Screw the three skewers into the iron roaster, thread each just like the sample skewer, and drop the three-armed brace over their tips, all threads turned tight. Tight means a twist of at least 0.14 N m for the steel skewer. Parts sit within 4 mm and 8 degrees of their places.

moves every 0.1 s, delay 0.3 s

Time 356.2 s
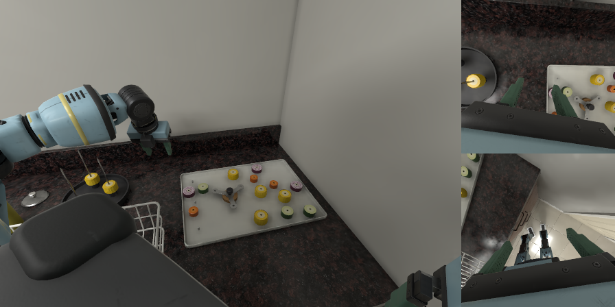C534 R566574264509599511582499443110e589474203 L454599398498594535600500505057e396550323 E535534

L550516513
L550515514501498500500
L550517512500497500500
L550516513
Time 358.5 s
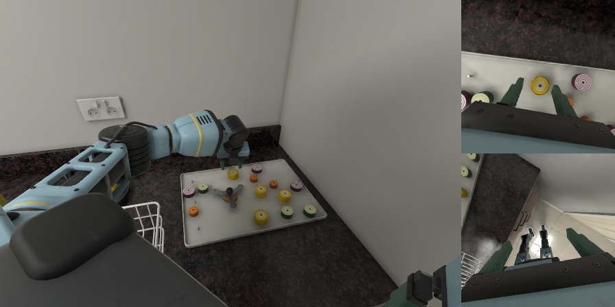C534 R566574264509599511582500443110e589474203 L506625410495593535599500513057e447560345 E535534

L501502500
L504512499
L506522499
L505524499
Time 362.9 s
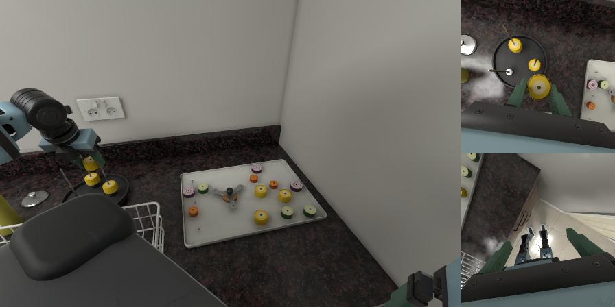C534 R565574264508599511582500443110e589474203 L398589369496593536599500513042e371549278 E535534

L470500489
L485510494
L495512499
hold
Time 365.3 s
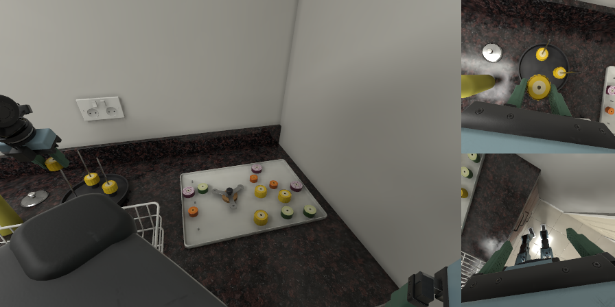C534 R565574264508599512582500443110e589474202 L378592370495593535599500513042e370549274 E535534

L500546500e500507499
L500547500e500506501
L500545500e501506504
L500540499500500499500
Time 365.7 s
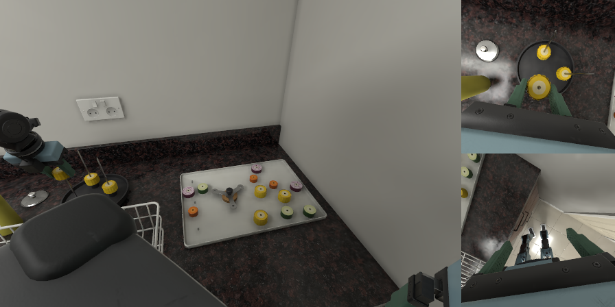C534 R565574264508599512582500443110e589474202 L378608370495593535599500513042e370552274 E535534

L501529500
L501518500
L500508499
hold
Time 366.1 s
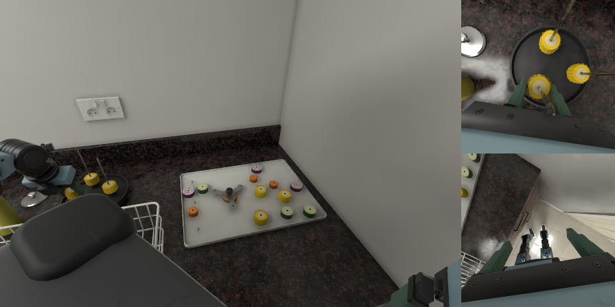C534 R565574264508599512582500443110e589474202 L378625370496593535599500513042e370554276 E535534

L500500500
hold
hold
hold
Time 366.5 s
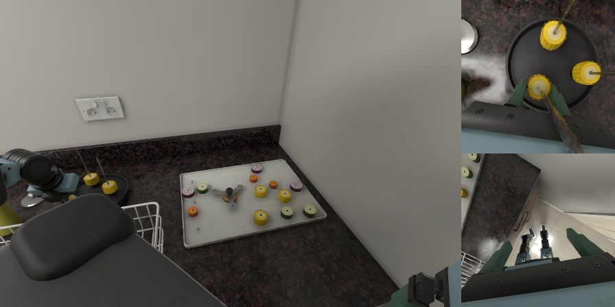C534 R565574264508599512582500443110e589474202 L378627370496593535599500512042e371554276 E535534

hold
hold
L499500499
hold
hold
L500500499500500500515
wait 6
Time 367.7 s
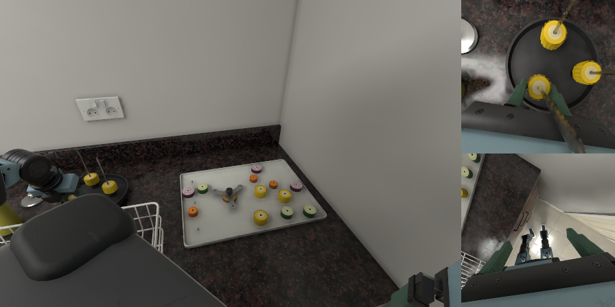C534 R565574264508599512582500443110e589474202 L378627369496593536599500512042e371554276 E535534

hold
L500497500
L500484500
L500469500e499498494
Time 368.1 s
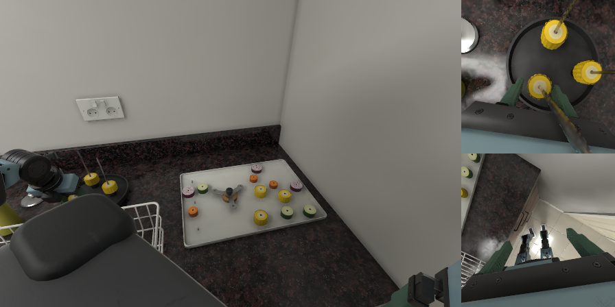C534 R565574264508599512582500443110e589474202 L378627369496593535599500512057e371554276 E535534

L500457500e499497493
L500449500e499495495
L499446500e499493498
L500446500500500501500e500493501
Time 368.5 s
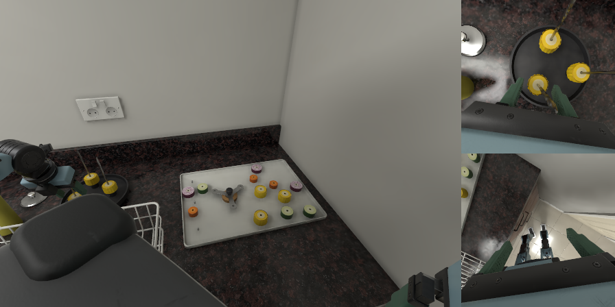C534 R565574264508599512582500443110e589474202 L378612369496593536599499513057e370553273 E535534

L502450501500499501500e501493505
L506456502500497500500e501493509
L516473504500492500500e501495512
L527493505499487500500
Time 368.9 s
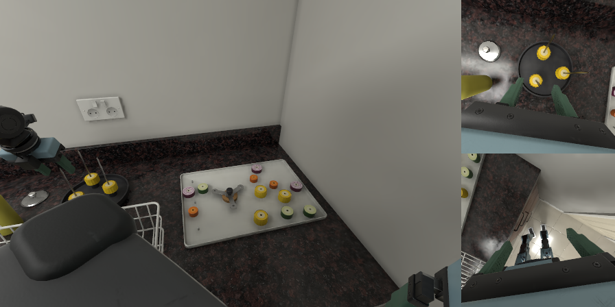C534 R565574264508599512582500443110e589474202 L379589369495593536599500514057e370550273 E535534

L534507507499483500500
L536513507500481500500
L537515507500481500500
L537515507500481500500
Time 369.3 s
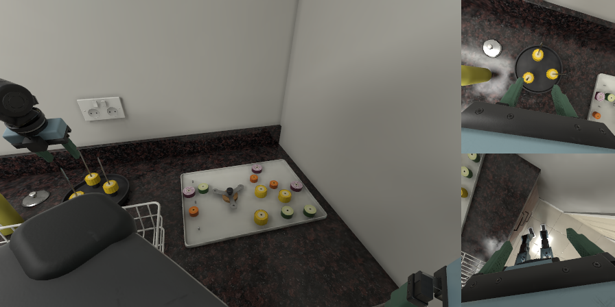C534 R566575264508599512582500443110e589474203 L389586372489593534595500531057e371548280 E535534

L537515507500481500500
L538515507500481500500
L537515507500481500500
L537515507500481499500
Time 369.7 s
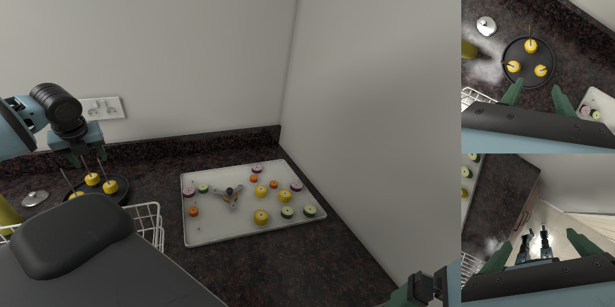C534 R566574264509599512582500443110e589474203 L406592375480593530582500557057e375547293 E535534

L537515507500481499500
L537515507500482500500
L537515507500482500500
L537515507500481500500
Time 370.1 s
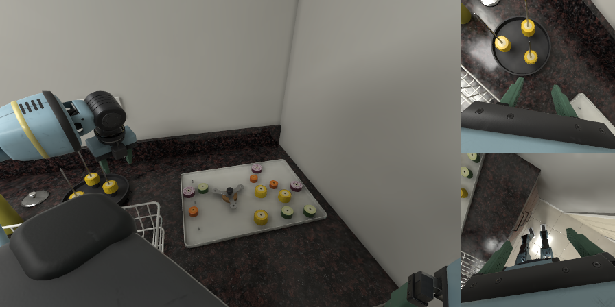C534 R566574264509599512582500443110e589474203 L422599378472593523563500578057e384548309 E535534

L537514507500481500500
L537515507499481500500
L537515507499481500500e535505528
L538515507500481500500
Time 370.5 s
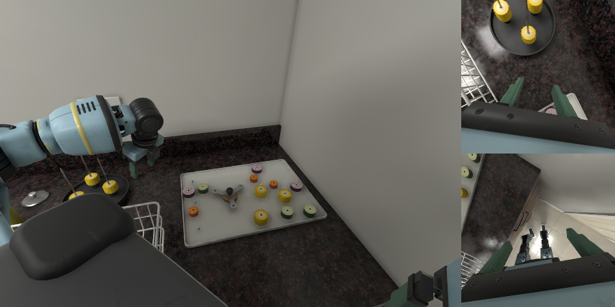C534 R566574264509599512582500443110e589474203 L440606381466593513535500594057e397551324 E535534

L538514507501481500500
L536516506500482500500
L533520506500484499500
L527524506500487499500
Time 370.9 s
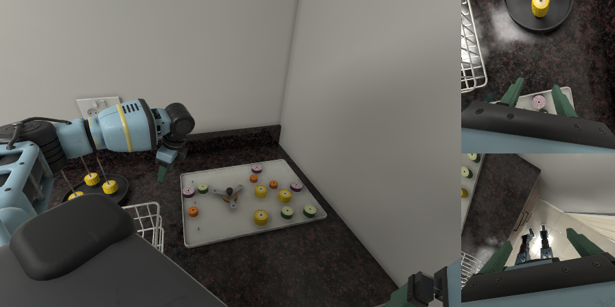C534 R565574264509599512582500443110e589474202 L457613384464593502506500600057e413554335 E535534

L516523503500492500500
L506518501
L501510500
L500504500
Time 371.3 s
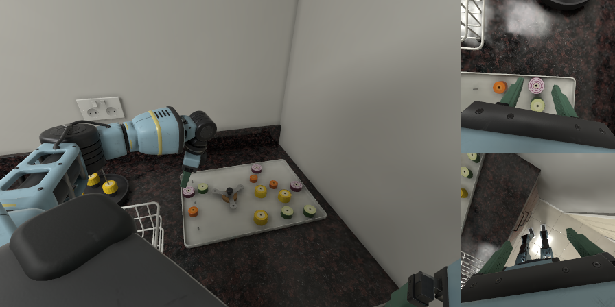C534 R565574264508599512582500443110e589474202 L466622386464593496490500599057e425559340 E535534

hold
hold
hold
hold
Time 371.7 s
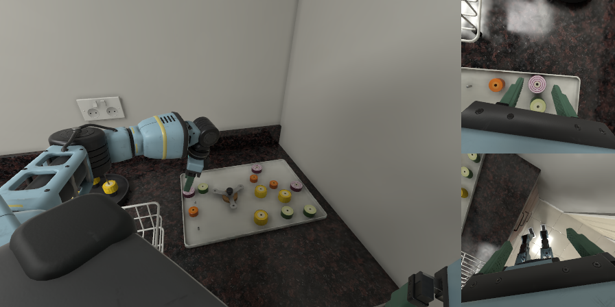C534 R565574264508599512582500443110e589474202 L467624386464593496490500600057e426560341 E535534

hold
L499501500
L499502501500499500500
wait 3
L501512499
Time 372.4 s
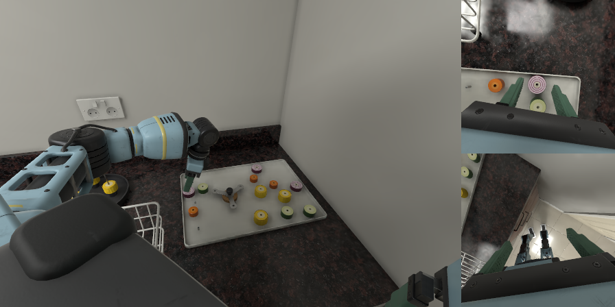C534 R565574264508599512582500443110e589474202 L466625386464593496489500599057e426561340 E535534

L501524500
L500525500
L500518500
L500510500
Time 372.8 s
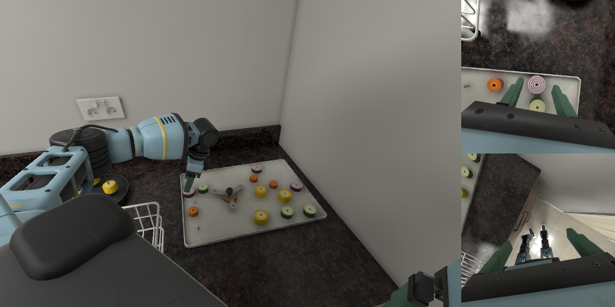C534 R566574264508599512582500443110e589474203 L467628386464593496489500599057e427563341 E535534

hold
hold
hold
hold
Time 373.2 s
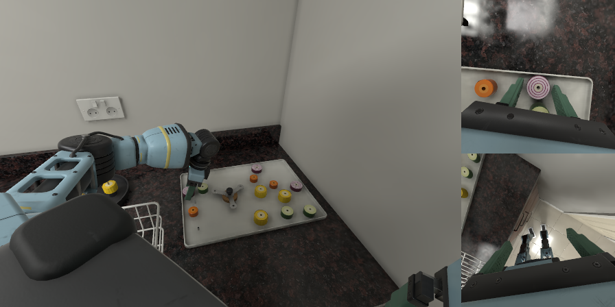C534 R565574264509599512582500443110e589474202 L467635386464593496489500599057e428565340 E535534

L500500500500500500460
L500500500500500500460
L500500500500500500460
L500500500500500500490
L500492500500500500490
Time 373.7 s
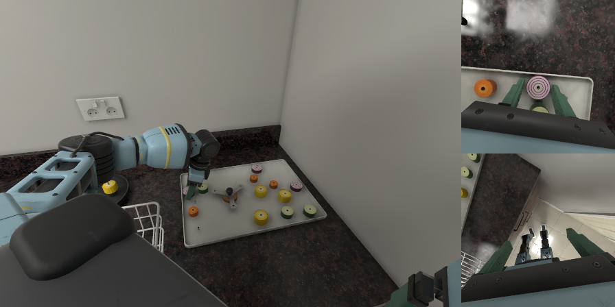C534 R565574264508599512582500443110e589474202 L467635386464593496489500599045e428565340 E535534

L499478500500501500490
L491466500500504500490e485483498
L478461500500508500500e475480493
L466463500500512500500e467482488
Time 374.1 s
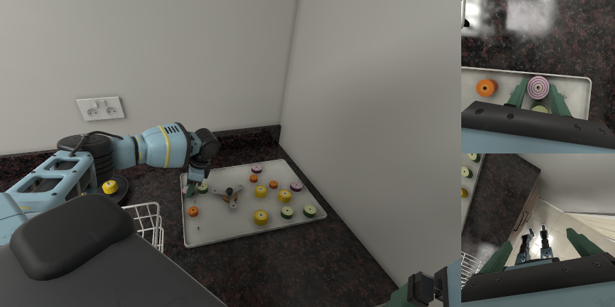C534 R565574264508599512582500443110e589474202 L466630386464593496490500600042e427563340 E535534

L459467501500515500500
L455473500500516500500
L455472501500516500500
L455472500500516501500
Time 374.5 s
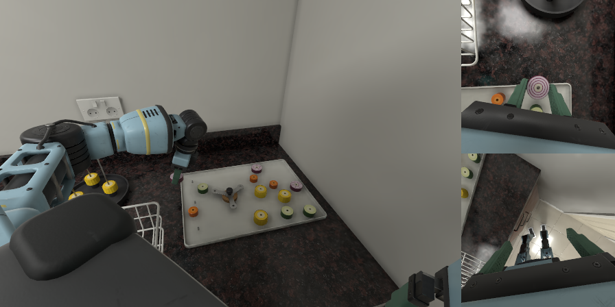C534 R565574264508599512582500443110e589474203 L453615386464593503507500600042e413555336 E535534

L455472500500516501500
L455472501500517500500
L454474501500517500500
L453475501500517500500
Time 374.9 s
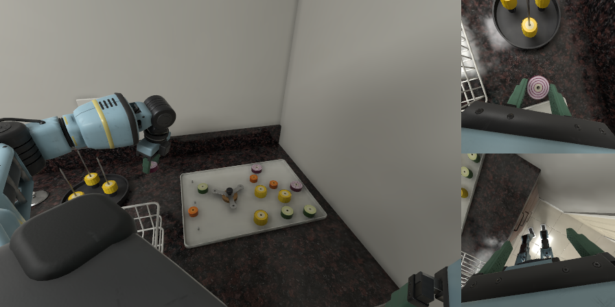C534 R565574264508599512582500443110e589474202 L433602386466593512531500595042e397551325 E535534

L453477501500517500500
L453479501500517500500
L452481501501517501500
L451484501501516501500e484501474
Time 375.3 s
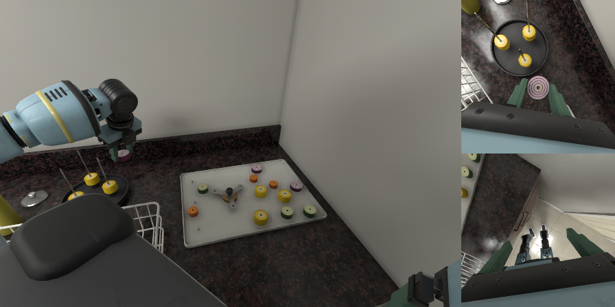C534 R565574264508599512582500443110e589474202 L410590387471594520558500582042e386548312 E535534

L451488501500516500500e487503477
L457494501500514500500
L467502500500511501500
L480509500500507501500
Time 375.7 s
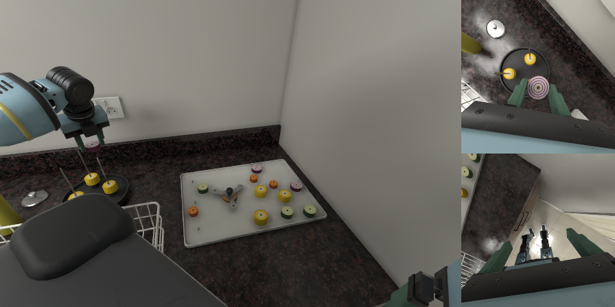C534 R566574264508599512582500443110e589474203 L392584388477594527574499567042e379548301 E535534

L491514500500503500500
L497512500
L500506500
hold
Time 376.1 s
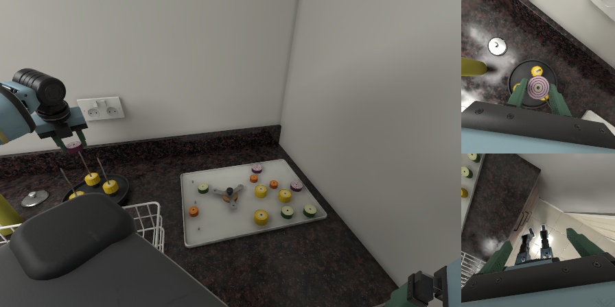C534 R566575264508599512582500443110e589474203 L381588387479593529581500559042e377548297 E535534

hold
hold
hold
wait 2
L501499501
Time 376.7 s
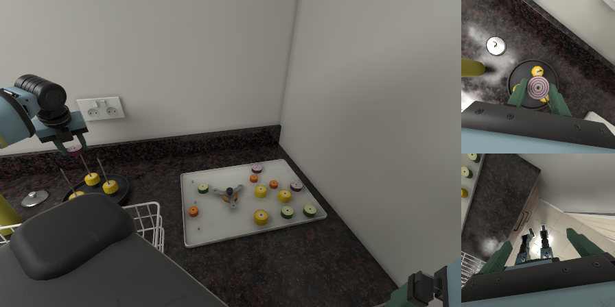C534 R566574264508599512582500443110e589474203 L381589388479593529581500559042e377548296 E535534

hold
L500499501
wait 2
L493501509
L486503518
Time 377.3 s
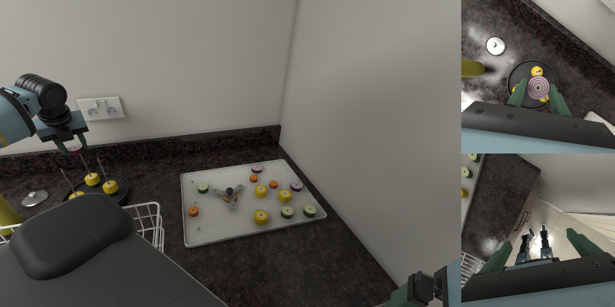C534 R566574264508599512582500443110e589474203 L382589388479593529581500559042e377548297 E535534

L487506518
L492509512
L496513505
L499518501
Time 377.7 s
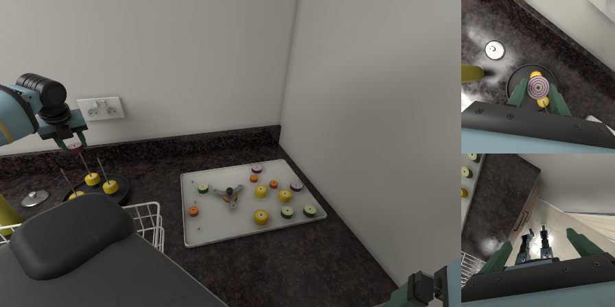C534 R566574264508599512582500443110e589474203 L377590393480594529581500559042e379548301 E535534

L500531500
L499545500
L499549500
L499546500
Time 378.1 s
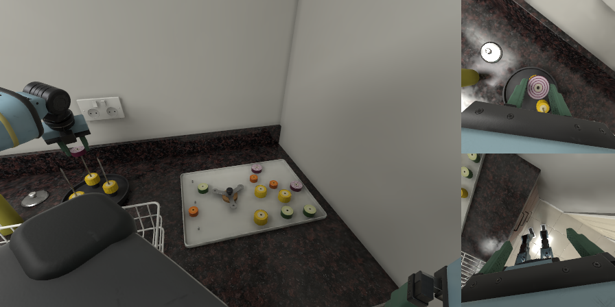C534 R566574264508599512582500443110e589474203 L377602395479593529581500559042e379548302 E535534

L499534500e502505504
L499522500
L500511500
hold
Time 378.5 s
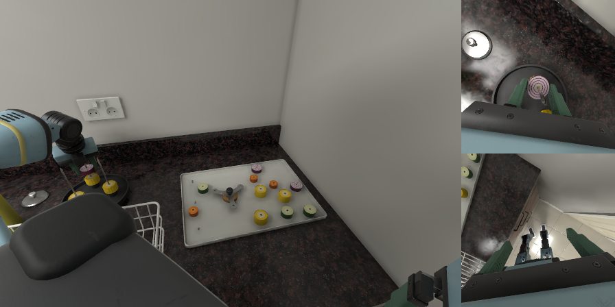C534 R566575264508599512582500443110e589474203 L376618395479593529581500558042e380550304 E535534

hold
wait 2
R499494499501500499500 L500500500
hold
hold
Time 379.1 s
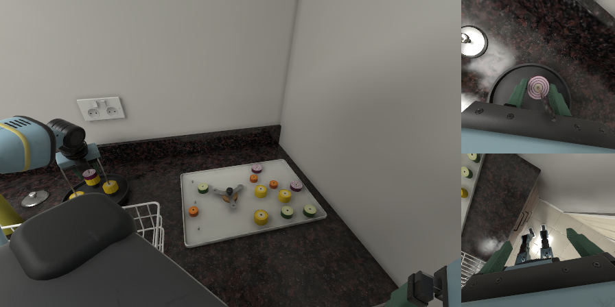C534 R566575264508599512582500443110e589474203 L376620395479593529581500558042e380550304 E535534

R500501500
L500500500500500500515
hold
hold
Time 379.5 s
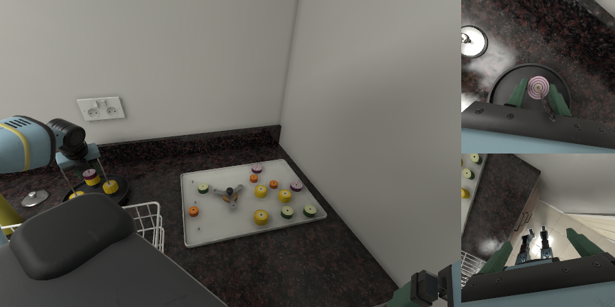C534 R565573264509599513582500443110e589473201 L377620395479593529581500558042e381550304 E535534

L500500500
L500493501
L500479501
L500466499
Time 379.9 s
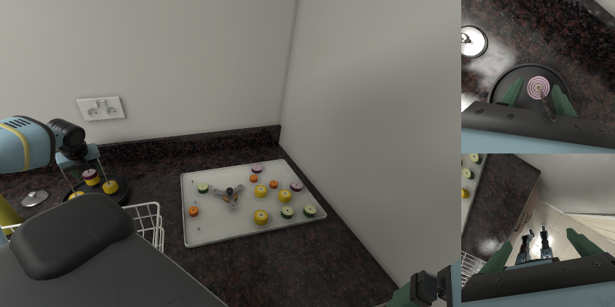C534 R565573264509599513582500443110e589473201 L377620395479593529581500558057e381550304 E535534

L500455499
L499448500
L499445500
L504450501500501500500
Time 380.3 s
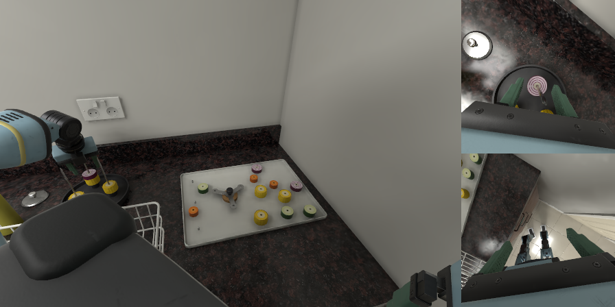C534 R565573264509599513582500443110e589473201 L377607395479593529581500558057e379549302 E535534

L515462503501503500500
L528478505501505500500
L542495507501508501500
L551507509501510501500
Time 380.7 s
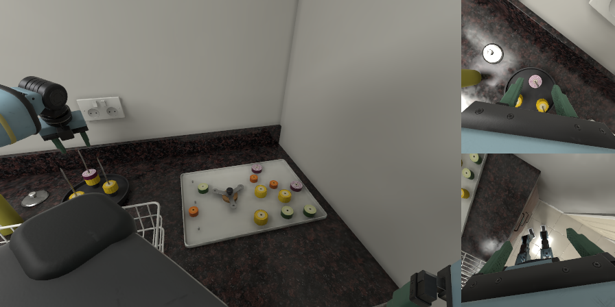C534 R565573264509599513582500443110e589473201 L379586395480593530582499557057e380548303 E535534

L553512510501511501500
L554512509501511501500
L554512509501510500500
L554513509501510500500
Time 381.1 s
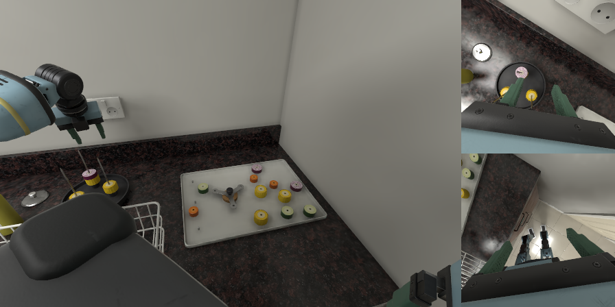C534 R565573264509599513582500443110e588473201 L397586398483593534588499547057e383548308 E535534

L554513509501511500500
L553512509501511500500
L553511509502510500500
L554512509502510500500e522501522
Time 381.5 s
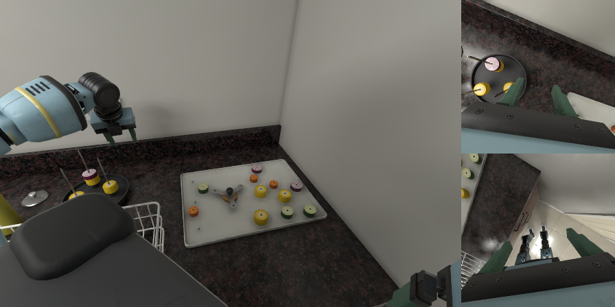C534 R565573264509599513582500443110e589473201 L421591402488592538595500532057e389549316 E535534

L554512508501511500500
L554510509502511500500
L553513509501511500500
L554512509501510500500
